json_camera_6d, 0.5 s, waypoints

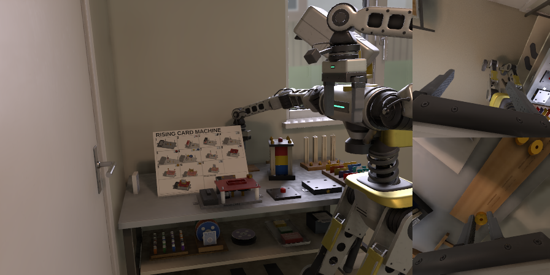R 182 80 1847, 5 98 19, -86 -5 50, 25. L 312 -55 795, 6 98 19, -14 -18 97, 110. Base. Camera 1293, -6 -98 -19
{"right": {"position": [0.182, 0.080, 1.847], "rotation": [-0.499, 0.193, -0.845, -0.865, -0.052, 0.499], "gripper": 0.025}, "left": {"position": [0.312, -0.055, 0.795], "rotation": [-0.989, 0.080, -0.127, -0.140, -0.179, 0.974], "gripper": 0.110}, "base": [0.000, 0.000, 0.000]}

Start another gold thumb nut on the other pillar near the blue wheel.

{"right": {"position": [0.161, -0.080, 1.785], "rotation": [0.100, 0.186, -0.978, -0.994, 0.070, -0.088], "gripper": 0.000}, "left": {"position": [0.312, -0.055, 0.795], "rotation": [-0.989, 0.080, -0.127, -0.140, -0.180, 0.974], "gripper": 0.110}, "base": [0.000, 0.000, 0.000]}
